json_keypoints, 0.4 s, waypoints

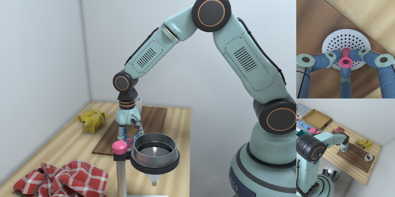R 410 -215 44, -1 0 -100, 96 -29 -1, 15, tips 0 -15 145, 14 7 145, -14 8 145. Base. Camera 519 531 535, -22 -90 -38, -97 24 0
{"arm": {"points": [411.7, -215.3, 164.0, 393.5, -209.7, 44.3, 427.0, -220.0, 43.8], "thumb": [0.0, -15.1, 145.0], "index": [13.5, 7.2, 144.7], "middle": [-14.0, 8.1, 145.0]}, "base": [0.0, 0.0, 0.000]}

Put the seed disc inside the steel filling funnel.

{"arm": {"points": [411.6, -205.3, 237.9, 400.6, -203.6, 118.0, 419.7, -209.5, 117.9], "thumb": [0.0, 1.4, 136.0], "index": [-8.0, -4.3, 131.2], "middle": [7.5, -4.9, 130.5]}, "base": [-0.1, 0.1, 0.000]}
